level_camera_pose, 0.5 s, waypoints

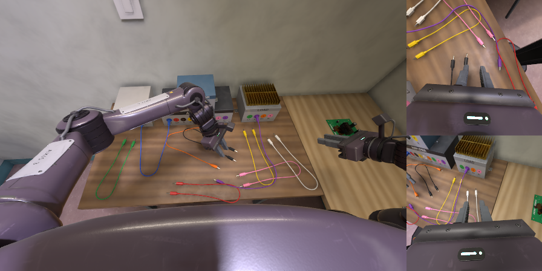R 435 488 286, -34 70 63, 88 0 47, 24. L 84 595 292, 44 86 -25, -49 0 -87, 26. Base. Camera 1475, 0 85 53, 100 0 0
R609622321466570563588500547024 L521649323544586475451500413026 B500500500

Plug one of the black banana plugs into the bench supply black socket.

L529659327543587473448500415026
